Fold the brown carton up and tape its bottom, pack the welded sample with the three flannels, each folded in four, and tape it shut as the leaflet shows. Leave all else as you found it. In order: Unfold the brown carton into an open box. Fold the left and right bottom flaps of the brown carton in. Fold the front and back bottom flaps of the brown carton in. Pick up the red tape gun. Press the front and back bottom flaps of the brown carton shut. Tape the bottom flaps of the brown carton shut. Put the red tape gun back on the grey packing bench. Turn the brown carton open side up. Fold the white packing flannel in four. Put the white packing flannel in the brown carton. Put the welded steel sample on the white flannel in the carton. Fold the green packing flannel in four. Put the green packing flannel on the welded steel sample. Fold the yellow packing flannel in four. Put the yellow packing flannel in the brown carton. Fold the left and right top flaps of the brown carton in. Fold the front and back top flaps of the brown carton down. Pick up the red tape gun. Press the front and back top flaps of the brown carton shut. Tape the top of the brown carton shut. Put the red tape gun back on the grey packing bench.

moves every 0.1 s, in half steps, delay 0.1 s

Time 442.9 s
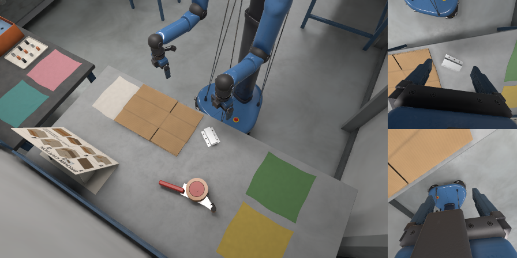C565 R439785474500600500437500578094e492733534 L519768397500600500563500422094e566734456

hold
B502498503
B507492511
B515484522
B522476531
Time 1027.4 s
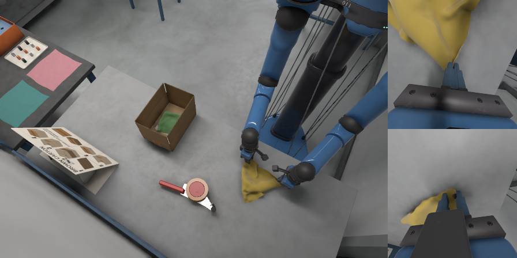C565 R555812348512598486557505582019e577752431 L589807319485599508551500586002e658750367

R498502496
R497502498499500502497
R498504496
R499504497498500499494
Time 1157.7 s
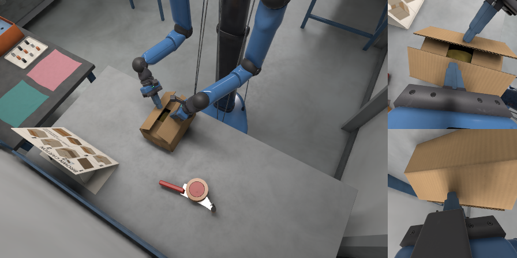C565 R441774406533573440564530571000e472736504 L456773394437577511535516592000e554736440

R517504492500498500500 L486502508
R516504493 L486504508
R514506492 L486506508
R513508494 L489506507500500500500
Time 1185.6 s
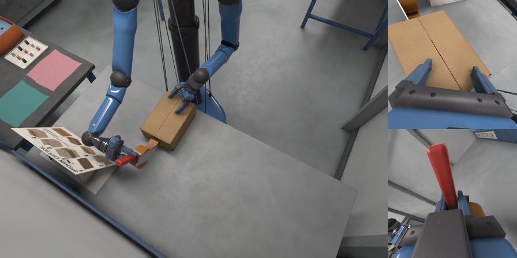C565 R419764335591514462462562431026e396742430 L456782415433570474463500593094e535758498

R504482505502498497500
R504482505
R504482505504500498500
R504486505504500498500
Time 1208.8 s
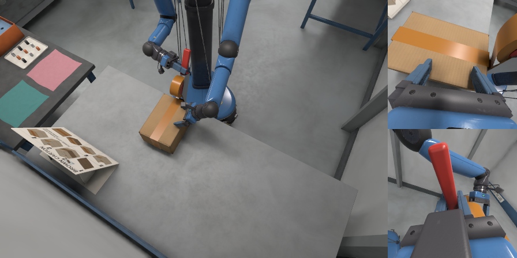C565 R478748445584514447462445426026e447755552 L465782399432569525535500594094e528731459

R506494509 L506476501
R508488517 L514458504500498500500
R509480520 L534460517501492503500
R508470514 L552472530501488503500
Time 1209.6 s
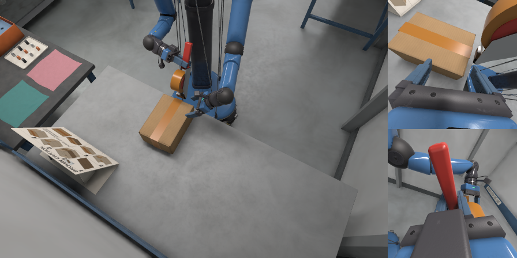C565 R480741448583514446462443427026e447754555 L479772406429568517524501597094e537744473

R496466495 L549492547501486506500
R494466494 L542494557501486506500
R491470488 L534496563501486506500
R488476481 L525500565501486506500
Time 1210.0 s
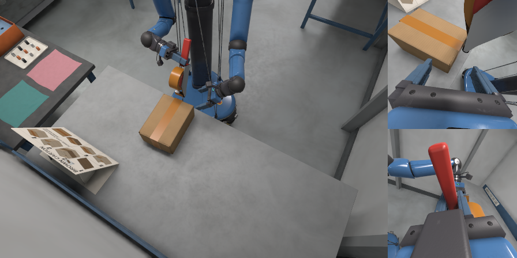C565 R478733446583513446462444427026e446755550 L491770418424564508510501599094e544753487

R486480477 L521502565500488507500
R483482475 L521504565500488507500
R485484479 L520504559501488506500
R488484481 L515502552501490506500
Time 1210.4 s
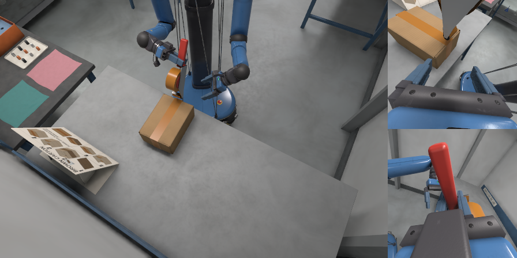C565 R476729441583513447462444427026e445758542 L496770430421561501501501600094e547758506

R491488488 L511500540502492504500
R494492491 L509500527
L506500513499498502500
hold
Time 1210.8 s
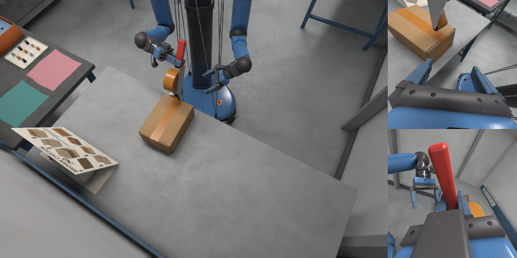C565 R473727438583513446462444427026e444759536 L499770439419559496495500600094e548760518

R500498500 L500500500500500500500
hold
hold
R500498500500500500500
R499494497498500499500
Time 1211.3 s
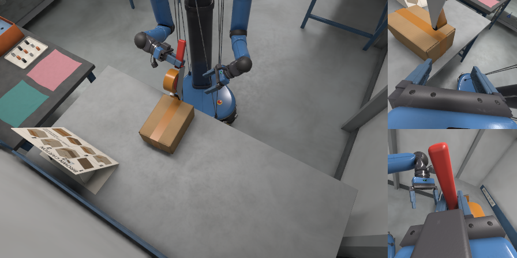C565 R473727438583513446462444427026e444759536 L499770440419559496494500600094e548760519

R496486491496502495500
R494474482494506487500
R492464474493508481500
R488456467490508478500
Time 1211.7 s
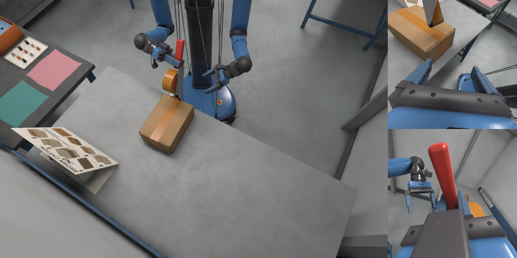C565 R472723435583506444456445429026e444759535 L499770440419559496494500600094e548760519

R482450461489510472500
R478448460490510470500
R473448460490512470500
R470448460491512469500
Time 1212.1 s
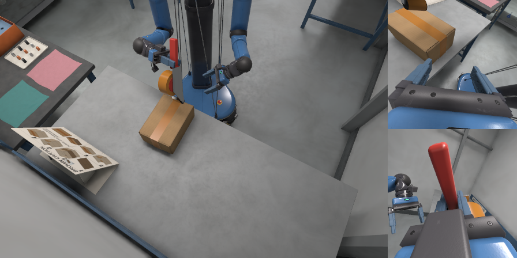C565 R468712426578485439440452436026e442760530 L499770440419559496494500600094e548760519

R467452463494512468500
R464454463494512468500
R461456464494510468500
R457460464496510469500
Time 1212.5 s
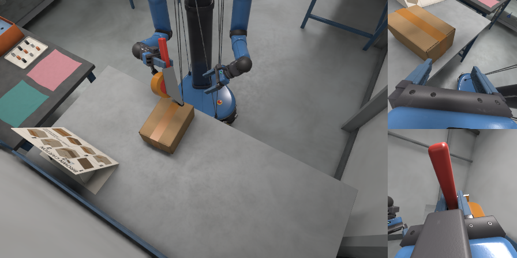C565 R460702417566465433425466444026e441760525 L499770440419559496494500600094e548760519

R453464466497512470500
R451466465498512468500
R450468467498512468500
R450472467498512468500
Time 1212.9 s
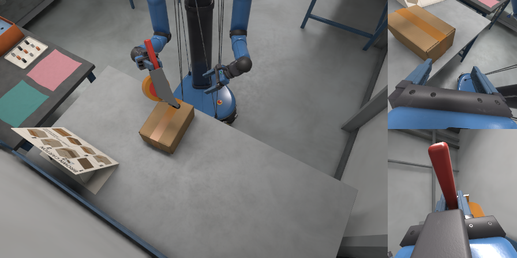C565 R450695409549450429414485451026e439760520 L499770440419559496494500600094e548760519

R447476467499510467500
R444482465501510468500
R443484467501512468500
R443488467501510468500
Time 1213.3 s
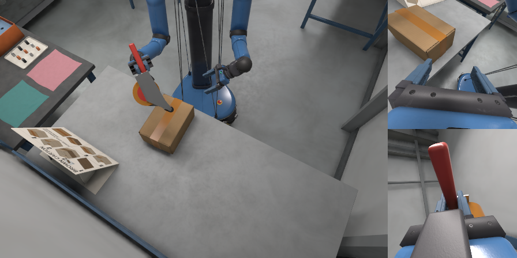C565 R437690401529441425409508458026e438760515 L499770440419559496494500600094e548760519

R445492468504510467500
R443496470506510468500
R443500470506510468500
R445504468504510467500
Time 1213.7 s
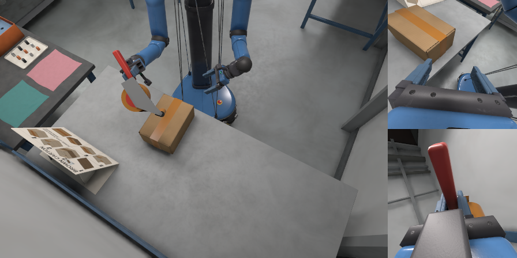C565 R424690393508440421411532466026e437759511 L499770440419559496494500600094e548760519

R445510468506510468500
R446512469507508469500
R448516470507508469500
R452518471507508469500
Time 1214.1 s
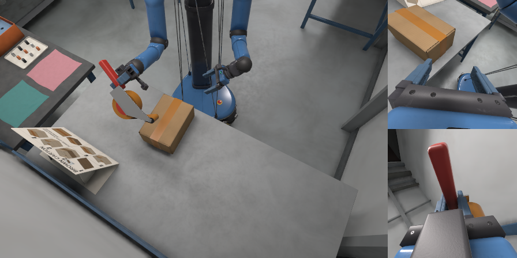C565 R412693385488445417420554475026e436759506 L499770440419559496494500600094e548760519

R454520472508508468500
R454526472508508468500
R458528474510508469500
R459532475510508469500
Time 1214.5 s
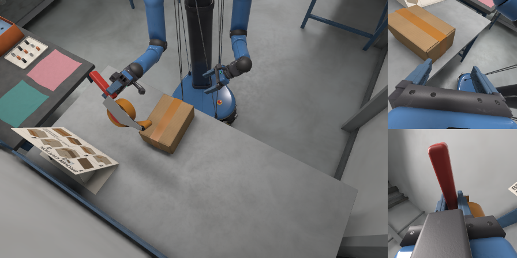C565 R402700378471457415434574485026e435757501 L499770440419559496494500600094e548760519

R464534475510506469500
R468538476512506470500
R471540475513506471500
R477544476515506469500
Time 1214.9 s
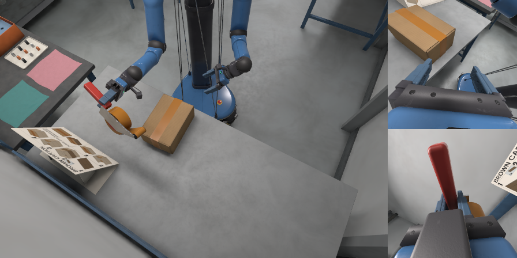C565 R394708373460471413450586495026e434756496 L499770440419559496494500600094e548760519

R480544478515506469500
R485546479515506469500
R488546481513504471500
R492550483515504472500
